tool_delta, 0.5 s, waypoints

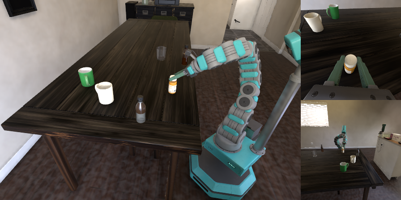R 131 465 863, -68 63 38, 49 1 87, 38. Camera 1324, 1 58 81, 100 -1 0

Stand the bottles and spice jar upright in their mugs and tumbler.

R543501466500500500489
